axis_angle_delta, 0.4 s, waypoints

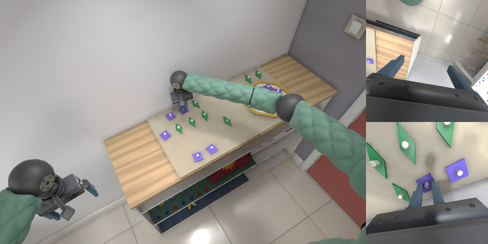R 948 -178 35, 0 -1 -100, 28 96 -1, 23. L 626 397 323, 0 0 -100, 0 100 0, 110. Base. Camera 264 186 990, 51 -26 -82, -55 -83 -8

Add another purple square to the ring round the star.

right position: -0.1 0.0 -0.7; rotation: 0.73 -0.17 -0.66 0.8
left position: 0.0 0.1 0.0; rotation: 0.59 -0.81 -0.05 0.1
base: 0.0 0.0 0.0
